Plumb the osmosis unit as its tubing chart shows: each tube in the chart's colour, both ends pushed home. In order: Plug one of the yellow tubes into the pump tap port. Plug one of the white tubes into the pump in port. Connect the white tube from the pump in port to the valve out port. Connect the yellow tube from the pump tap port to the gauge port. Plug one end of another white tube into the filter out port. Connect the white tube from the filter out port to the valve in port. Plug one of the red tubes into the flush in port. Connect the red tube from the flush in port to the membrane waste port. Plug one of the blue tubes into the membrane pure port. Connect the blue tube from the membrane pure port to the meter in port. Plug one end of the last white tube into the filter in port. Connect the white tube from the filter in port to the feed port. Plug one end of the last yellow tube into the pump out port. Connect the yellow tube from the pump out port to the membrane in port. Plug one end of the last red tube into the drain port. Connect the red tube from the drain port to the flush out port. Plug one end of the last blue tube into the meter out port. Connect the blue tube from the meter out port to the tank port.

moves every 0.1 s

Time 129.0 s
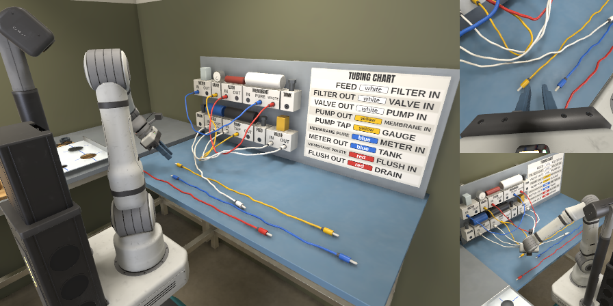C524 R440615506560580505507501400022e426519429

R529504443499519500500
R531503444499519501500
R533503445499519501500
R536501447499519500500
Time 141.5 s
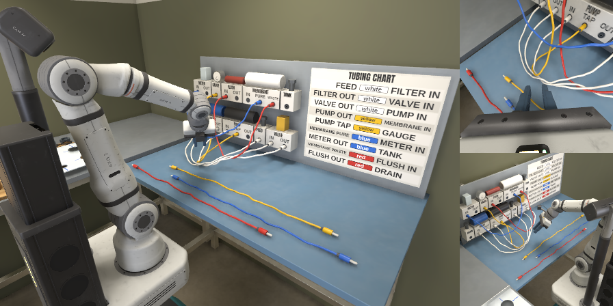C524 R468600502488580559598500520022e414521404

R467518512500475500500
R466518511500475501500
R466517511500475501500
R468518511500475500500
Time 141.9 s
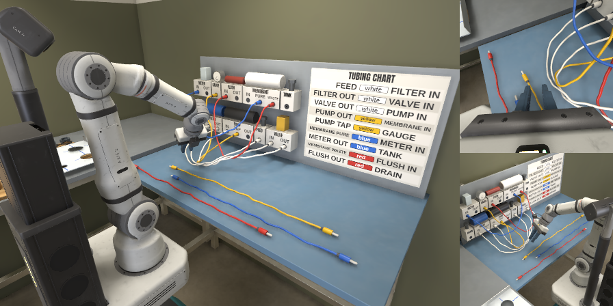C524 R453607507467580550584500555022e421519410

R470520512500476500500
R474522510500478500500
R478523509500481500500
R484522507500485501500
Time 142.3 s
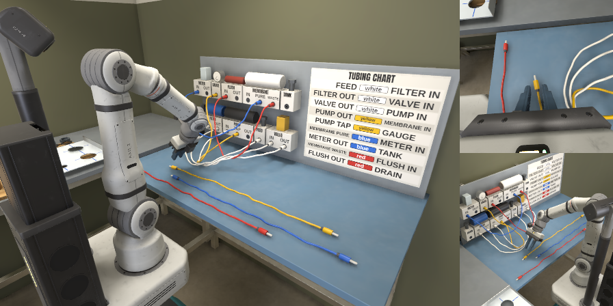C524 R442617511453580538562500578022e430519421

R491519505500490501500
R495514503500494500500
R497508501500496500500
hold
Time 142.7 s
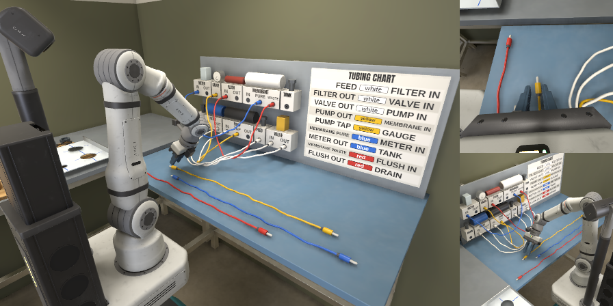C524 R440622512449579533555501583022e434519429

hold
hold
hold
R499505502500500499500
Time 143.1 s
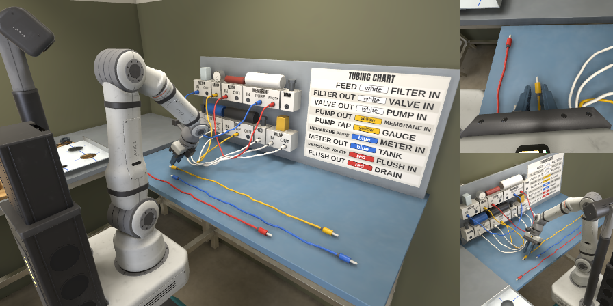C524 R440622512449580533555500583022e434519429

R498511504
R498514504
R498514502
R498511501
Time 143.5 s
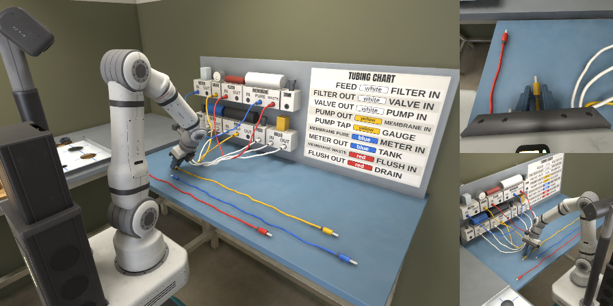C524 R439628514450580533555500584022e436520433

R500508500
R501504500
hold
hold
R500500500500500499478
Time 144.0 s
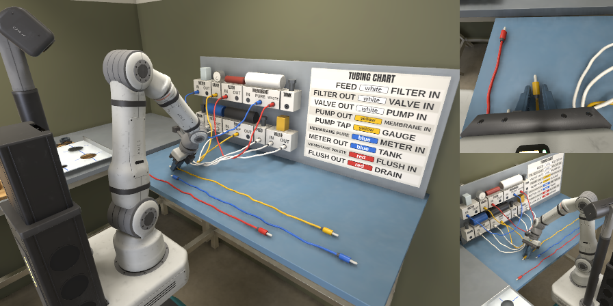C524 R440630514450580533555500583022e437520434

hold
hold
hold
hold
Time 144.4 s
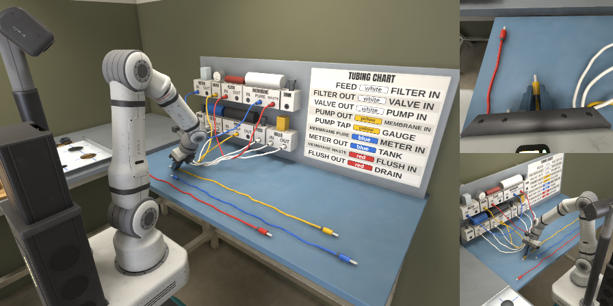C524 R440630514450580533555500583013e436520434

hold
R500499500
R501496499
R502492498500501500500
R504487498500503500500
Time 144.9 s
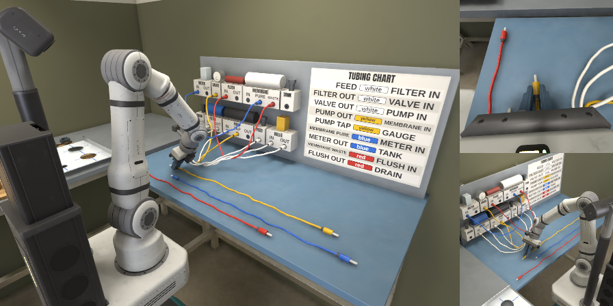C524 R440628513451580533556500583013e436520433

R507483497500506500500
R511481497500510500500
R515479497500514500500
R518480498500518500500
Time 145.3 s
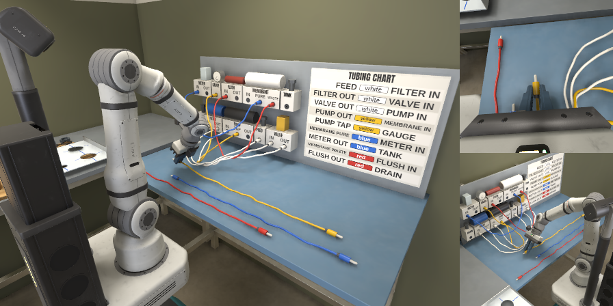C524 R445620512456580540567500574013e432519424

R520482498501521500500
R521484498501524500500
R521484498500525500500
R520484497500525500500
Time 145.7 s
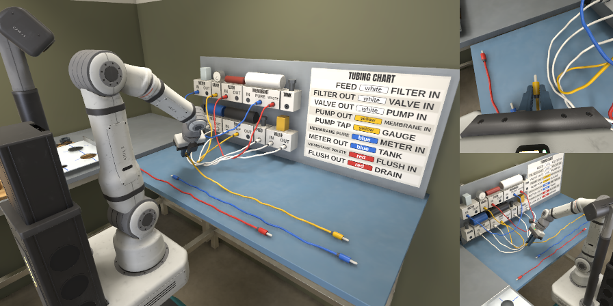C524 R454613511472580553588500547013e425519414

R520484495500525500500
R520485493500525500500
R520487492500525500500
R521491492500525500500
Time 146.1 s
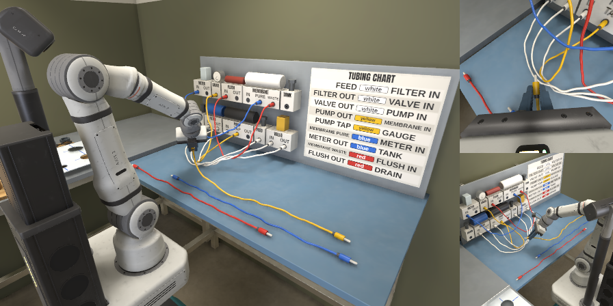C524 R462607509493580560599500511013e418520405

R523495492500525500500
R524498493500525500500
R525500494500525500500
R527500500500523500500
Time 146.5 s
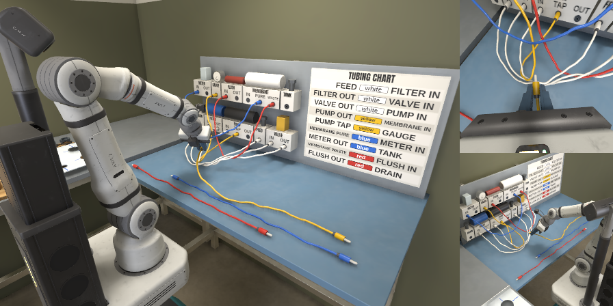C524 R473605506516580558596500474013e417521401

R530501508500521500500
R533501519500518500500
R536501528501516500500
R538502537501513500500
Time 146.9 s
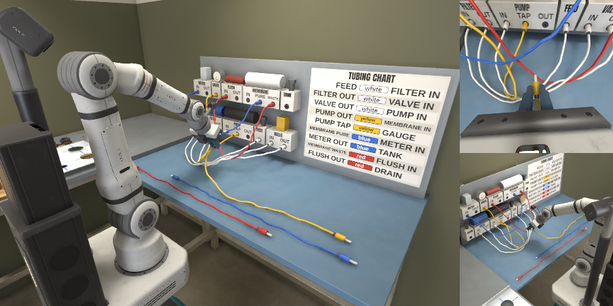C524 R485606511530580552587500451013e424519412

R540503543500510500500
R539505544500507500500
R537507542500506500500
R532507536501505499500
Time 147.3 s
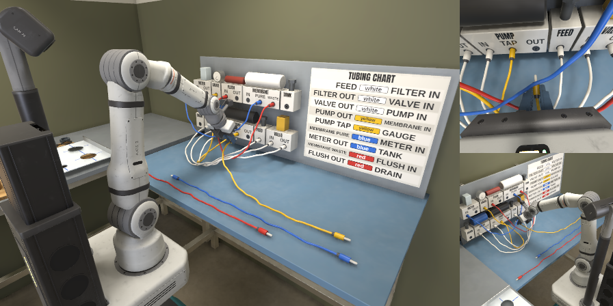C524 R503608532537580547579500438013e437520434

R527507530501504499500
R520505522500503500500
R514504515500502500500
R508502508
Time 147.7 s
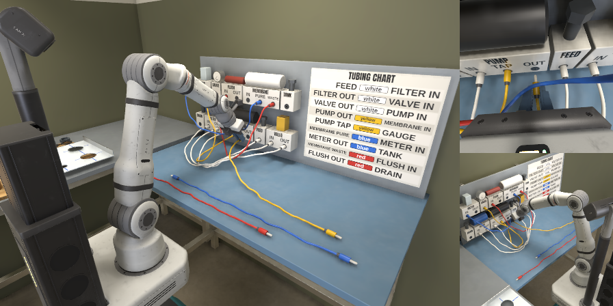C524 R512610542540580545576500435013e445523445

R504500504
hold
R500500500
hold
hold
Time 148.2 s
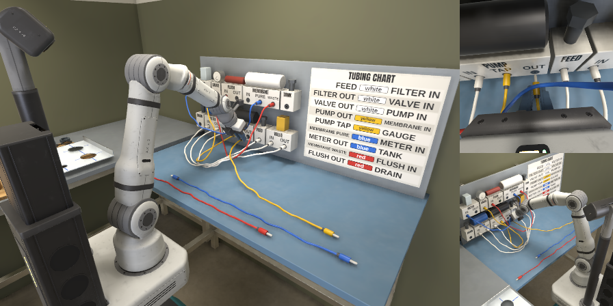C524 R513611543540580546576500435013e445524446

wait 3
R501500501
R502501503
R503501504
R504501504
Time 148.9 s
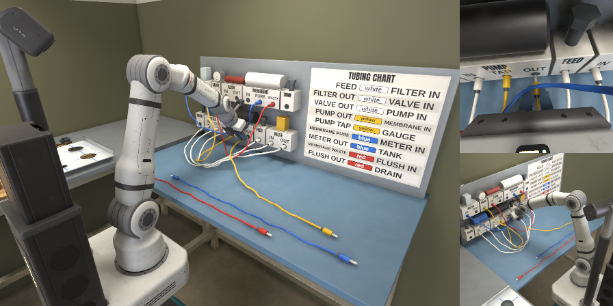C524 R514611545540580546576500435013e446524447

R504500504
R504500505
R504499505
R505500505
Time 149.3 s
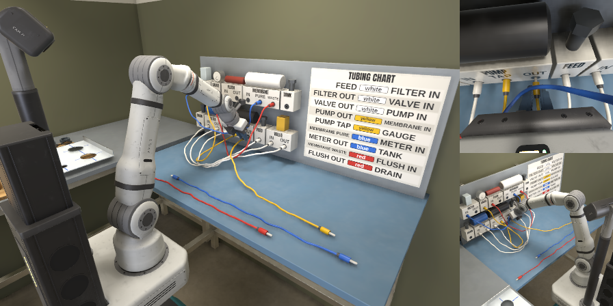C524 R516611546540580545576499435013e447525449

R505500505
R505500505
R505500506
R506500507
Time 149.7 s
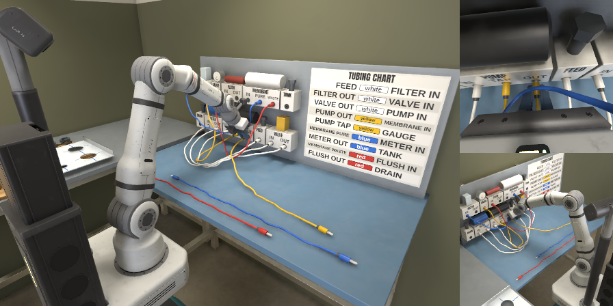C524 R517611547539580545576499435013e448525450

R507501508
R507501507
R501501501500500500500
R501501501501500499500
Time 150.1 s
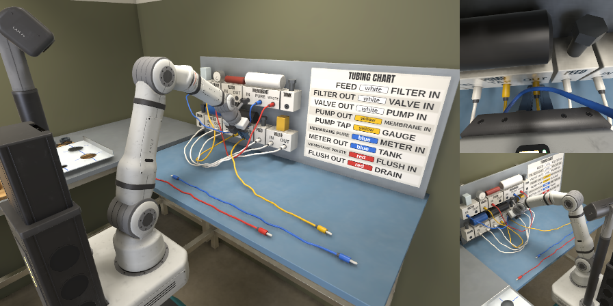C524 R517611548539580545576499435013e449526451

hold
hold
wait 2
R500500500
hold
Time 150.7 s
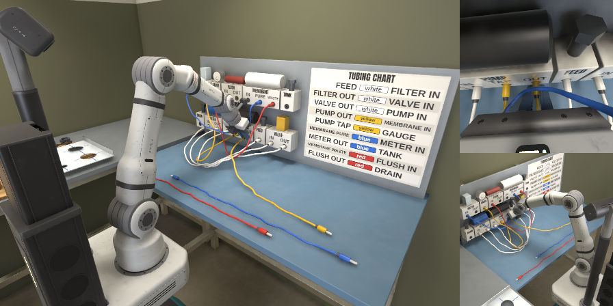C524 R517611548540580545576499435013e448526451

hold
R500500500501500500514
R500500500501500500509
hold
hold
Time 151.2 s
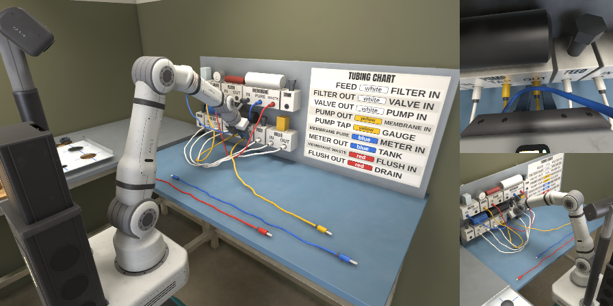C524 R517611548540580546576500435021e448525450

hold
hold
R498498498500501500500
R496495495
R492491491500501500500
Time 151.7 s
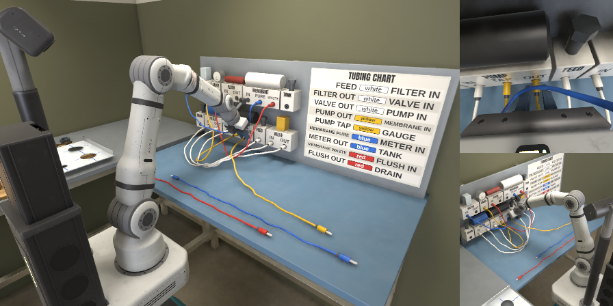C524 R516610547540579546575500434022e447525449

R489488487500502500500
R485485482500503500500
R480484476
R476484470499502500500
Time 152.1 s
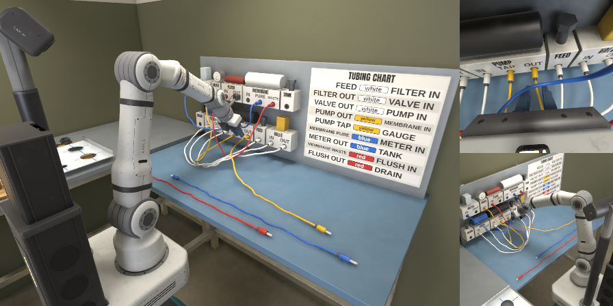C524 R509603538542579544573500432022e441521440

R471486464499503500500
R467489460500504501500
R463492456500505501500
R463494454500506500500
